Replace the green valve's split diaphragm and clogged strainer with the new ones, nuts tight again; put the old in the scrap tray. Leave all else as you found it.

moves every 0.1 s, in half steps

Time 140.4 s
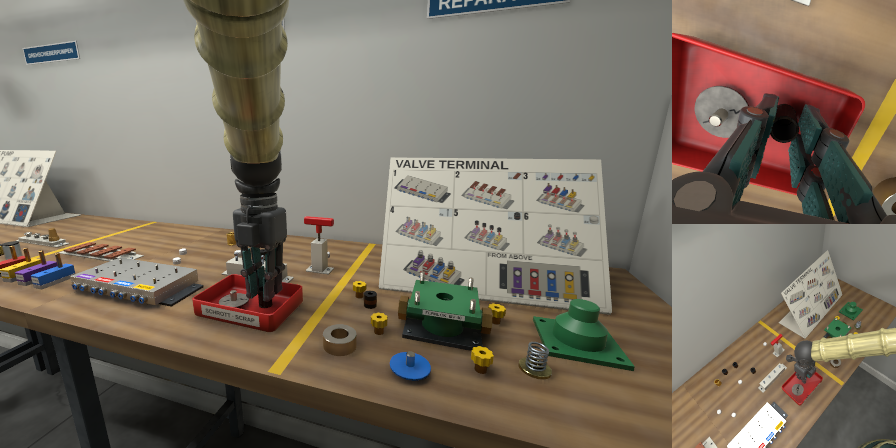C515 R465569394500600500595500468023e486459287

hold
R500500500500500500516
hold
hold
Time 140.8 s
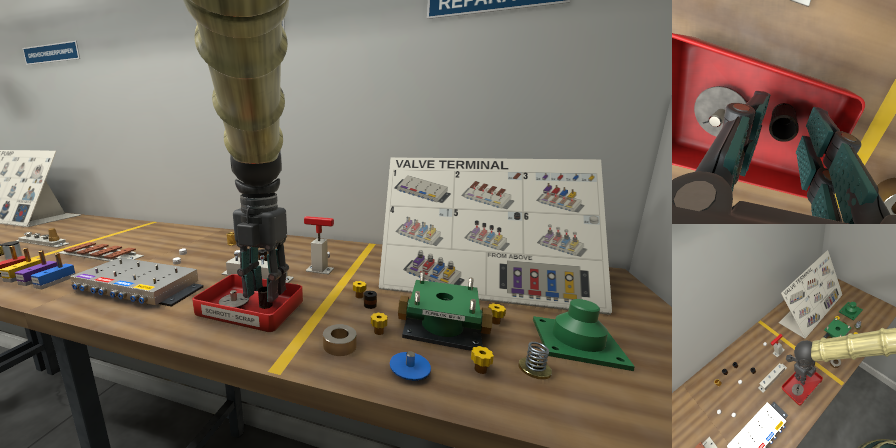C515 R465569394500600500595500468039e486459287

hold
R498496499
R500482500
R502462501
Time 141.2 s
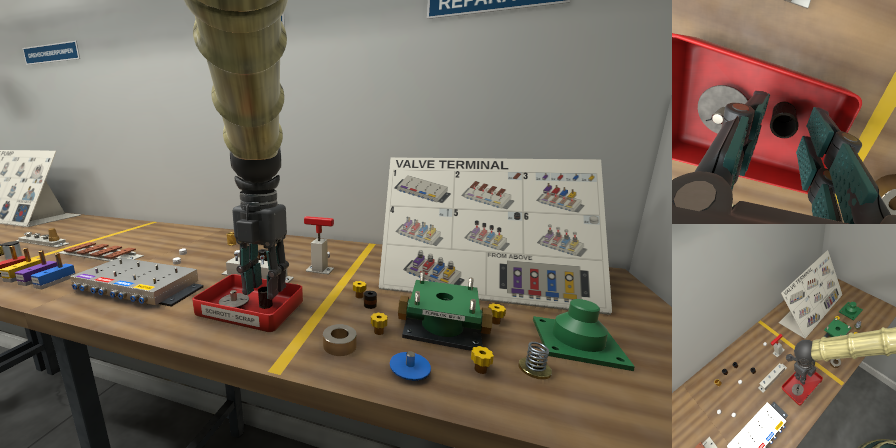C515 R465566394500600500595500468039e486459287

R511436508500504500500
R522414517500508500500e508488486
R532402524500512500500e508490489
R535398526500512500500e505494494
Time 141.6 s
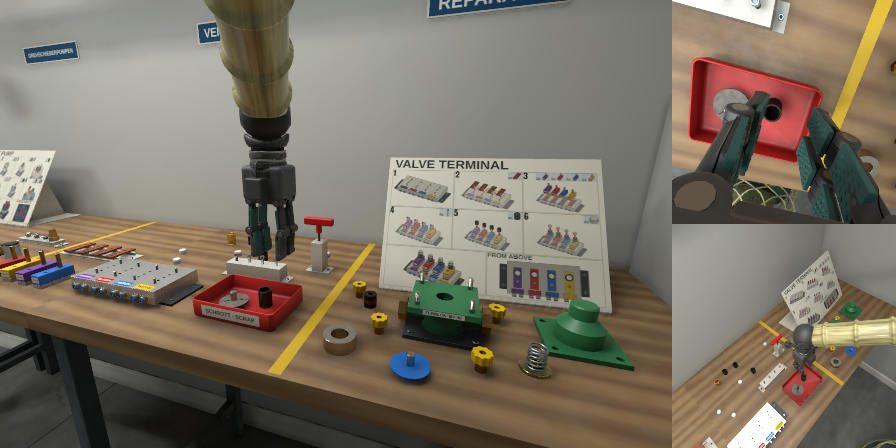C515 R471547398500600500592500462039e487456283

R532402527500512500500e502498497
R529414524500510500500e502502501
R522436517498508499500e499502504
R514458511498506499500
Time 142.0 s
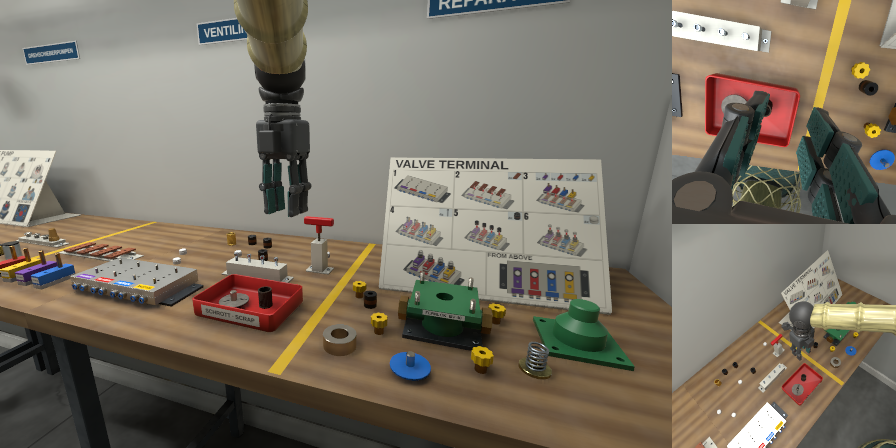C515 R476530402500600500590500455039e488456283

R508480506
hold
hold
hold
B501500501
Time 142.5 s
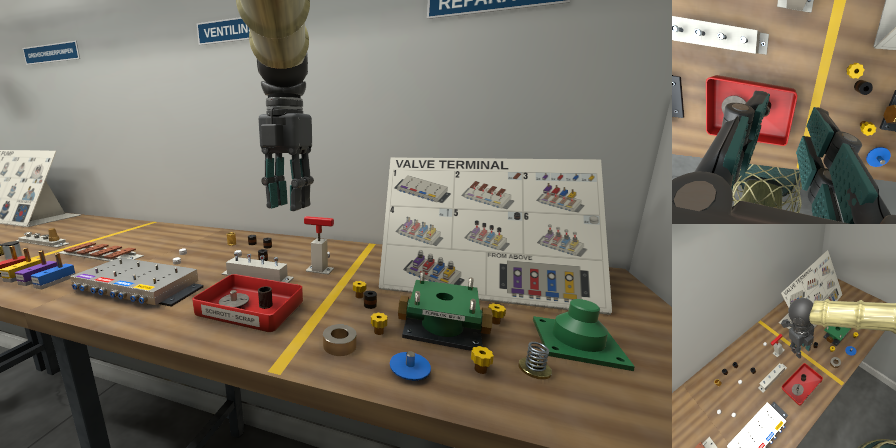C515 R477529402500600500589500455039e488456284

B506500508
B517500522
R496502505 B529501538
B539502551
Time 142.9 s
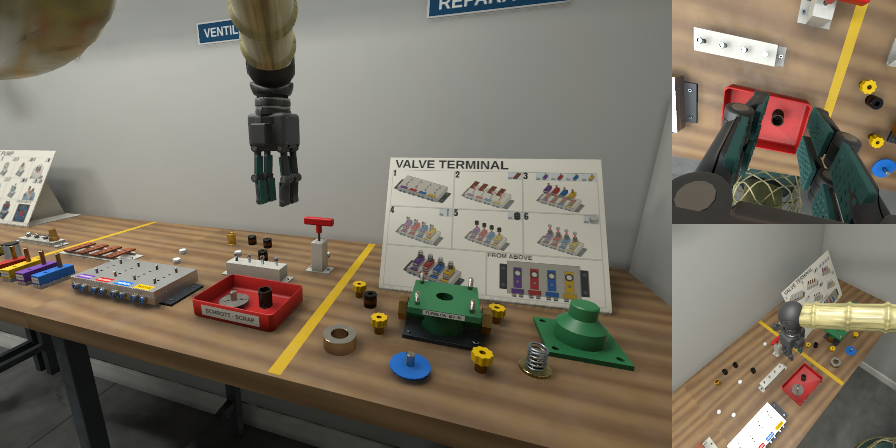C515 R467529412500600500592500461039e486456294

R495504504 B546503560
B551503566
R497500500 B553503567
B552503567
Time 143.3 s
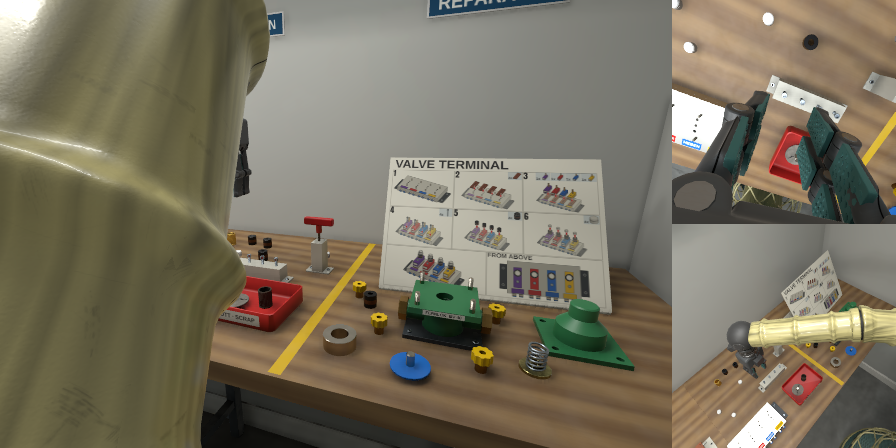C515 R435529439500600500598500479039e477456327

B547503562
B540502552
R501498498 B530501537
R505496496 B519501523
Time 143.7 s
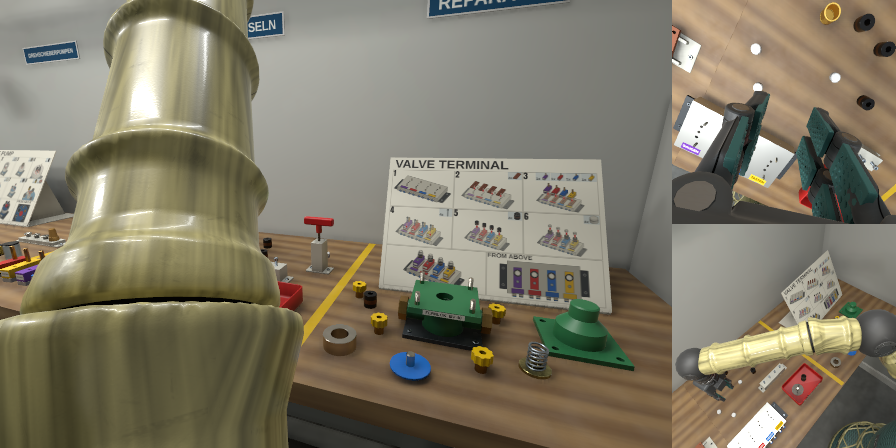C515 R406529456501600499600499495039e465456351

R505496496
R504496495
hold
hold
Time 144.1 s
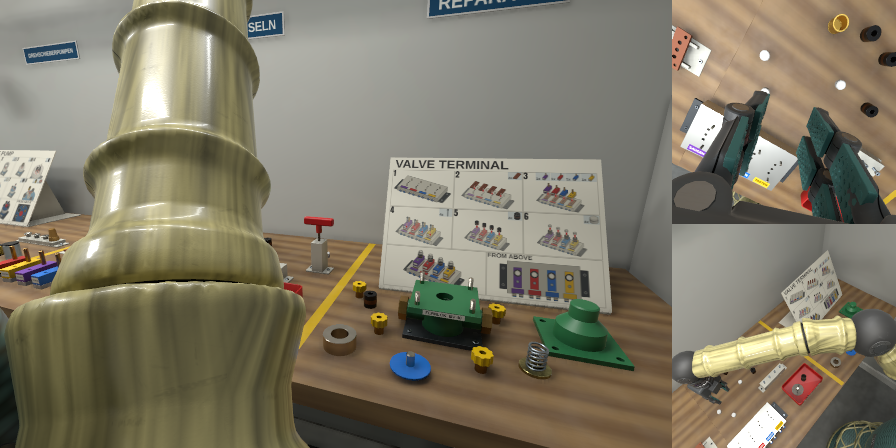C515 R404528457500600500600500497039e464456354

hold
hold
hold
hold
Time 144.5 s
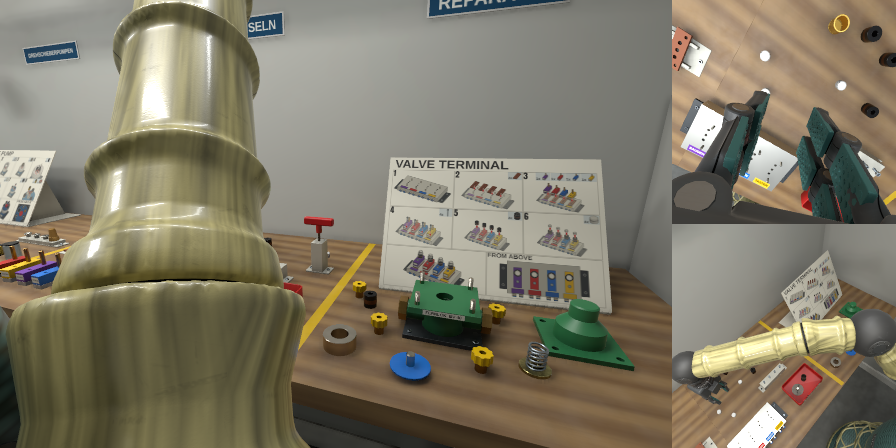C515 R404529457500600500600500497039e464456354

R508510513500502500500
R516520529500506500500
R527536550500510500500
R535548566500512500500
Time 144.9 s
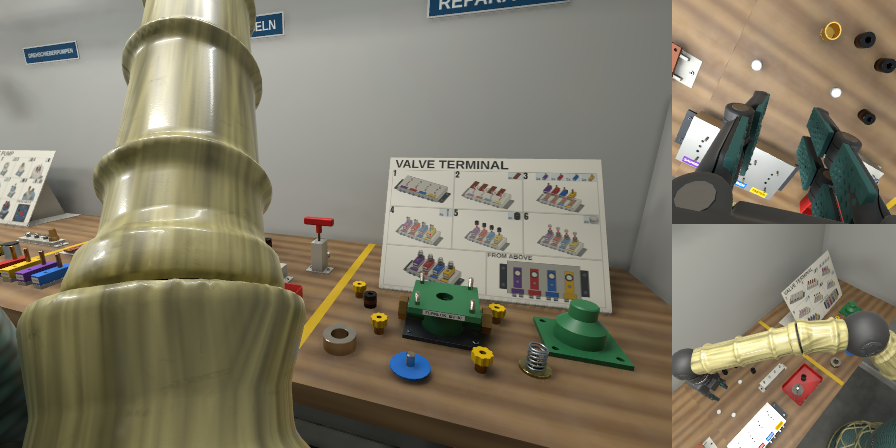C515 R407533463500600500600500493039e464460358

R544556578500514500500
R548560583502516501500
R544558578502516501500
R538550569501514498500
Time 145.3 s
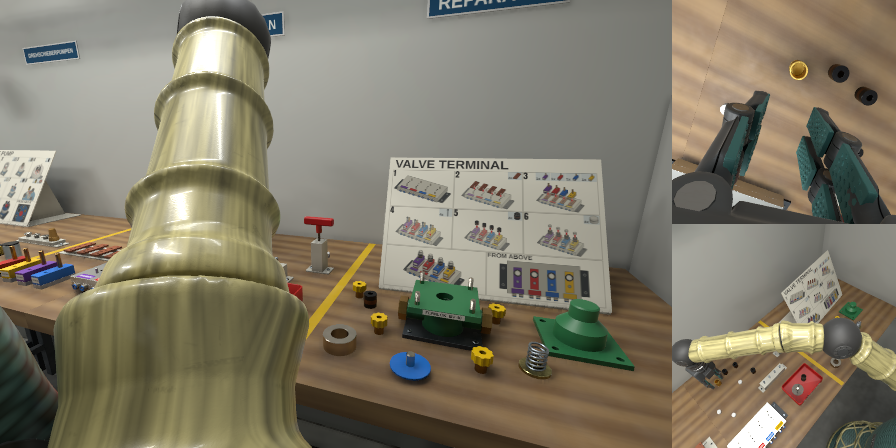C515 R417545480499600499598500481039e465474371

R529536552501510498500
R519524534503508500500
R508510516
hold
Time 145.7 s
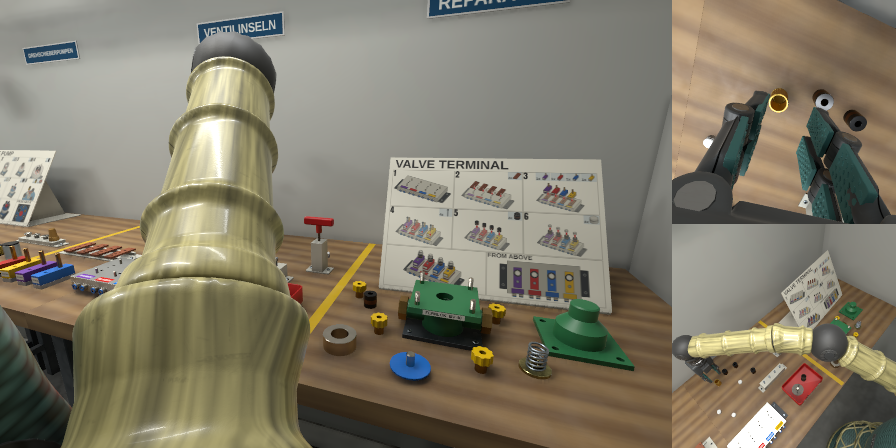C515 R421551488500600500597500476039e465482377

hold
hold
hold
R500500500
R500508500
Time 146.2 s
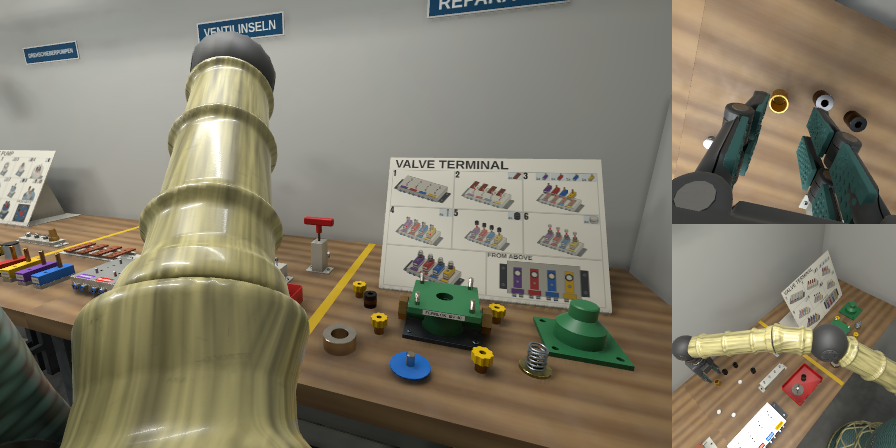C515 R421551488500600500597500476039e464482376

R497520498
R494538498
R491552498498500499500
R493558500e503520512
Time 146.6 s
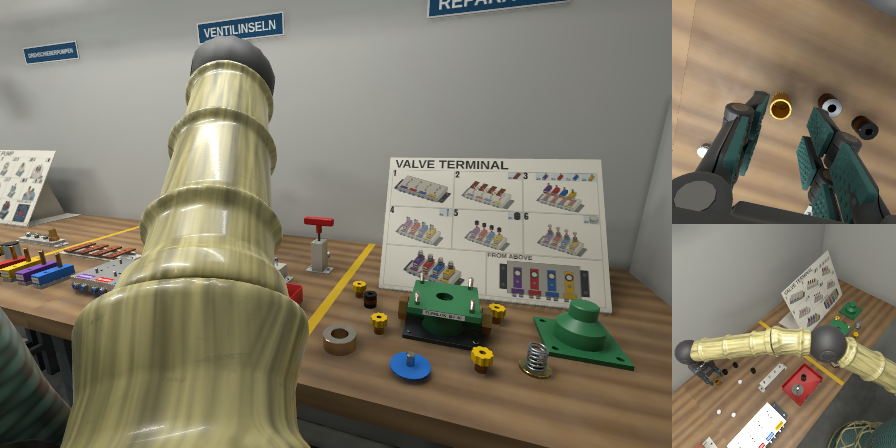C515 R420559488500600500597500476039e464484377

R496554499
R500544497
R498532499
R500518500
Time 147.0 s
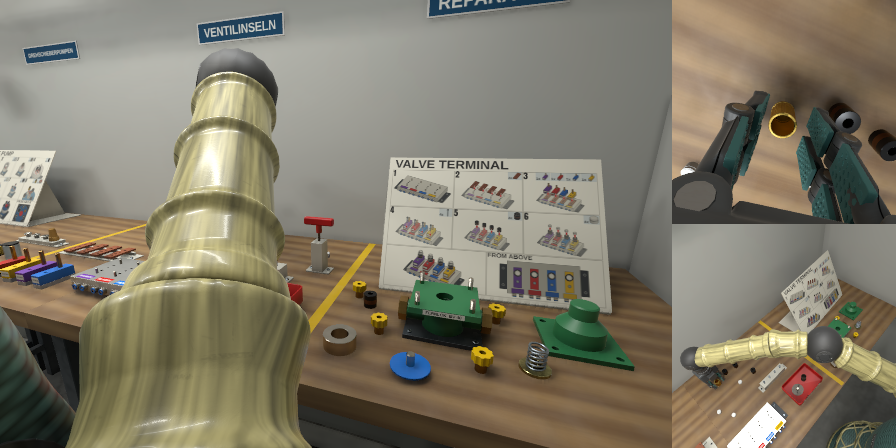C515 R419569488500600500597500476039e464487379

R500508500
hold
R498500499500500500480
R500500500
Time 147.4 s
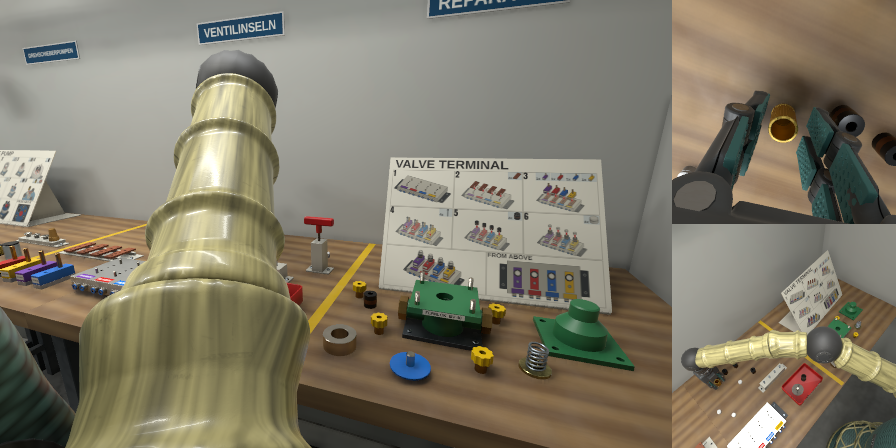C515 R419570488500600500597500476036e464487380

hold
hold
hold
R500500500500500500494
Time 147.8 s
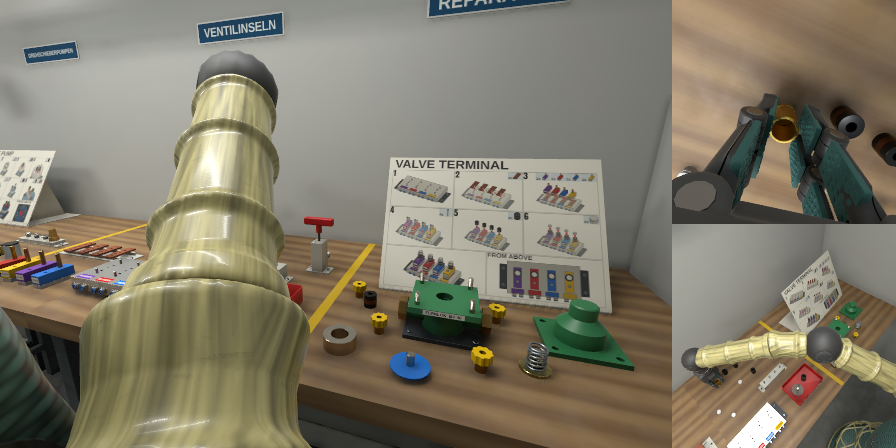C515 R419570488500600500597500476023e464487380

hold
hold
R500480500
R501456498
R503434490500498500500
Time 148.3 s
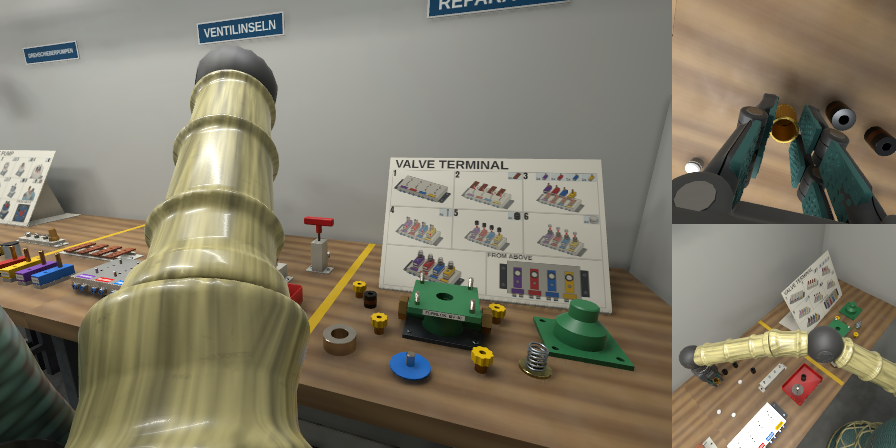C515 R420564488500600499597500476023e464486379

R508422479502494501500
R520426453502488501500
R534434425500484500500
R542442407500482500500
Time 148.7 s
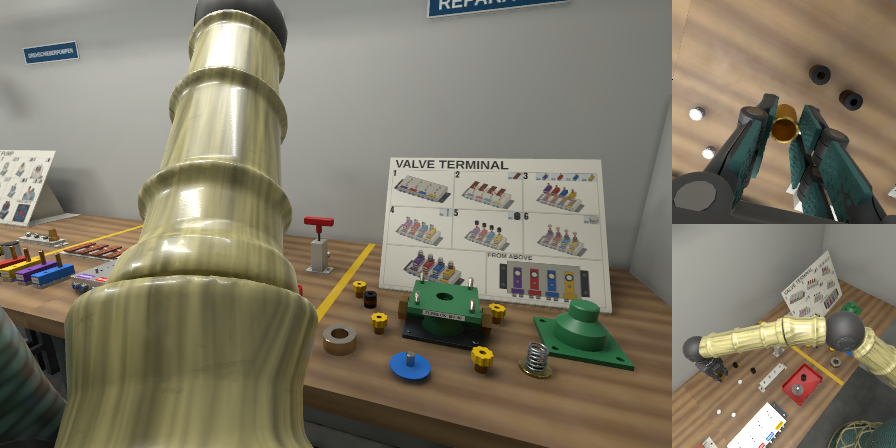C515 R425549476500600501599500485023e470470369

R544448401497480500500e566412425
R546452399497478500500e569422424
R544452401497478500500e565430424
R541454406497478500500e561440426
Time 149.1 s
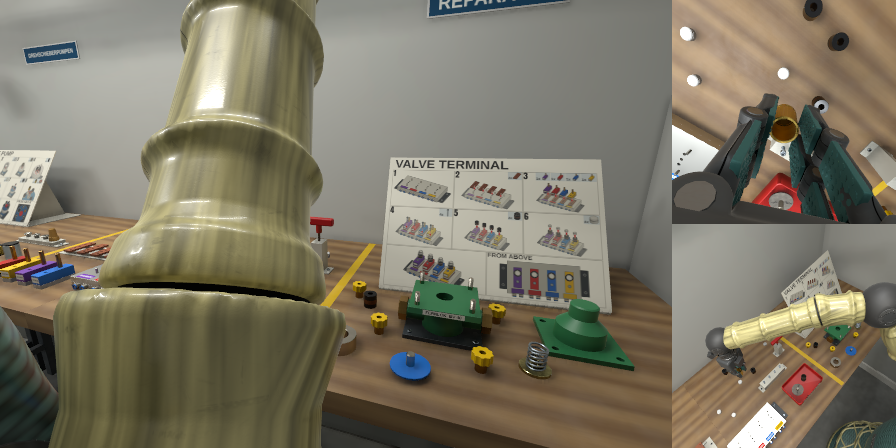C515 R435539454500600501600500501023e484452351

R537458418498480499500e555450434
R530470437498486499500
R520480457497492500500
R508490479
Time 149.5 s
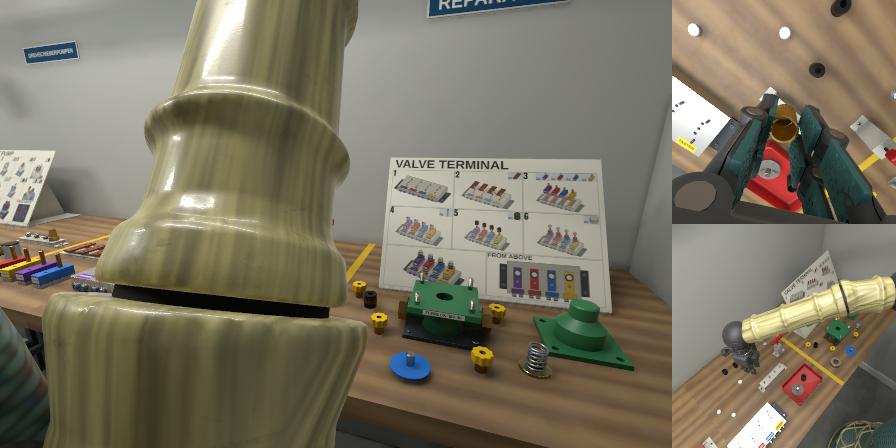C515 R441533442500600500599500510023e494443339

R502498494498498499500
hold
R499500502
hold
hold
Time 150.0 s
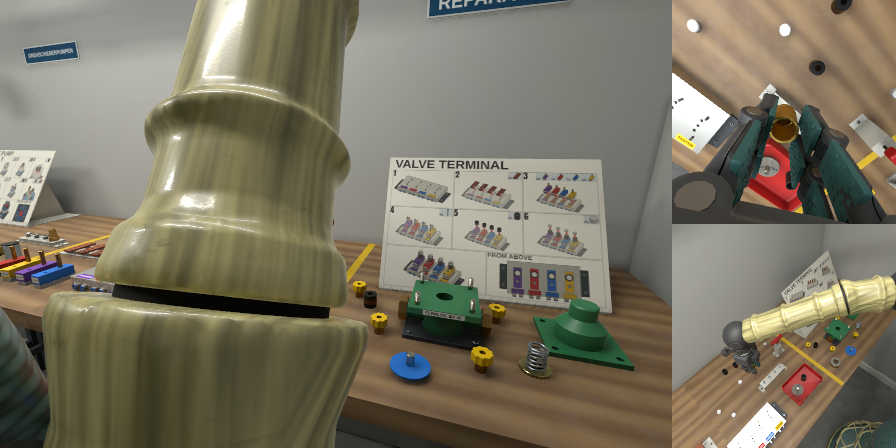C515 R441533442500600500599500511023e494443339

B497500496
B489500485
B477501472
R505494494 B466501460
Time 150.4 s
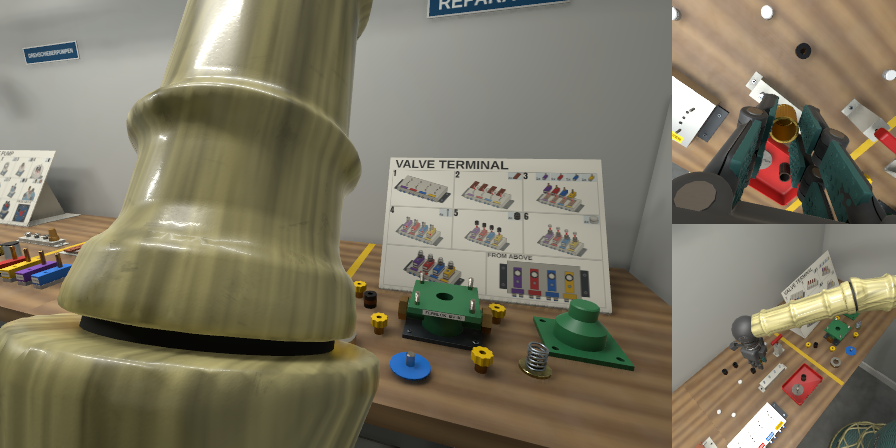C515 R452533436501600499600500504023e498443329

B457501453
R498498499 B451502444
R501500498 B448502437
B449502438
